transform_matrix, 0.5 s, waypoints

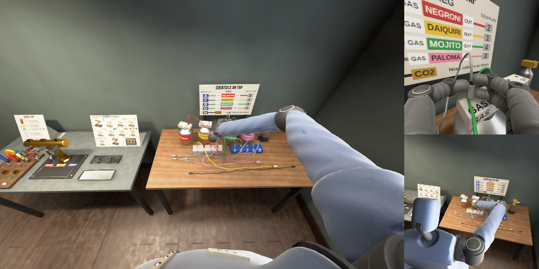R 1036 -310 246, 78 -62 -6, -62 -78 0, 6, tips 0 -16 158, 15 10 160, -15 15 159. Base. Camera 141 -12 971, 71 -5 -70, -8 -100 0
matrix: 0.047 -0.624 0.780 1.036 -0.042 -0.782 -0.622 -0.310 0.998 -0.004 -0.063 0.246; gripper: 0.006; thumb: 0.000 -0.016 0.158; index: 0.015 0.010 0.160; middle: -0.015 0.015 0.159
base: 0.000 0.000 0.000

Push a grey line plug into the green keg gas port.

matrix: 0.047 -0.624 0.780 1.036 -0.042 -0.782 -0.622 -0.310 0.998 -0.003 -0.063 0.250; gripper: 0.000; thumb: 0.000 -0.004 0.151; index: 0.015 -0.001 0.154; middle: -0.015 0.006 0.155
